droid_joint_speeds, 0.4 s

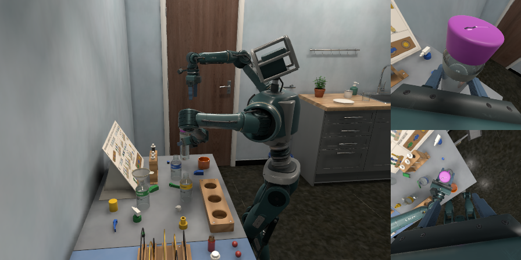R joints 140 0 -126 64 -31 90 39, 472 -3 411, 0 0 -100, 13 -99 0, 75. L joints 97 32 -127 118 0 -48 109, 513 38 136, 76 -44 -48, -50 -86 0, 54. Torso joints 449. Base. Camera -165 1419 753, 38 -87 -33, -92 -40 1

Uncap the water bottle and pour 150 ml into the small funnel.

[-0.19, -0.12, 0.03, -0.14, -0.09, -0.08, 1.46, 0.32, 0.00, 0.00, 0.00, 0.00, 0.00, 0.00, 0.00, 0.59, -0.001, 0.000, 0.000, 0.000]
